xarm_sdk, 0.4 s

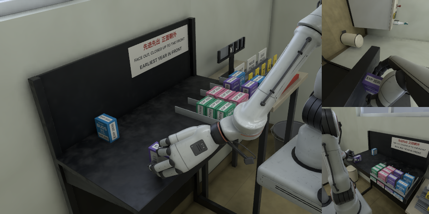R 340 450 38, 85 -2 -53, -2 100 -8, 68, tips 21 22 177, 34 111 178, 9 111 178, -14 57 94, -30 55 84. Base. Camera -262 942 651, 68 -55 -48, -66 -75 -8
arm.set_servo_cartesian([339.7, 450.2, 37.6, -171.1, 57.3, -171.1])
arm.set_gripper_position(425)
arm.move_thumb(20.9, 21.9, 176.9)
arm.move_index(33.6, 111.3, 177.9)
arm.move_middle(9.4, 111.3, 178.4)
arm.move_ring(-14.0, 56.9, 93.6)
arm.move_little(-30.5, 55.1, 84.4)
base.move(0.0, 0.0, 0.0)

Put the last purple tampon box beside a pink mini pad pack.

arm.set_servo_cartesian([340.1, 450.4, 36.9, -171.2, 57.2, -171.2])
arm.set_gripper_position(365)
arm.move_thumb(21.0, 28.9, 176.9)
arm.move_index(33.6, 105.8, 177.9)
arm.move_middle(9.4, 104.8, 178.4)
arm.move_ring(-14.0, 57.2, 93.2)
arm.move_little(-30.1, 55.5, 84.1)
